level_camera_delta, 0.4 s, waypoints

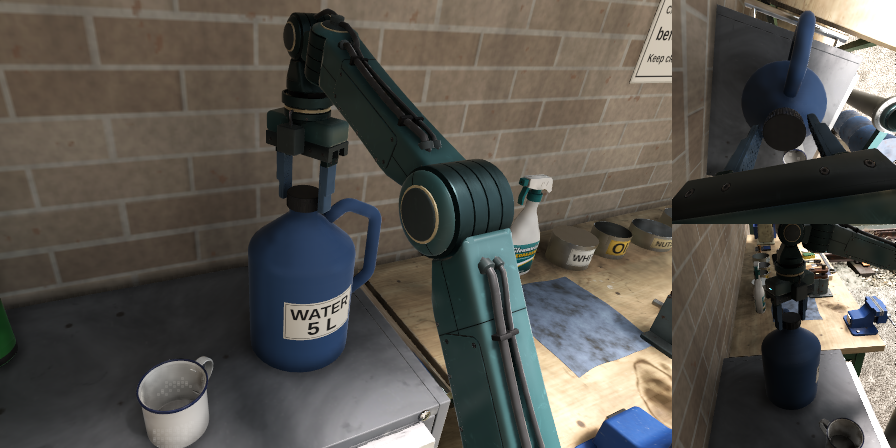R -27 274 590, 0 100 0, 82 0 -58, 63. Camera 548, 3 47 88, 100 -7 0

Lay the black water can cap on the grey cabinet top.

R500500500501592500500
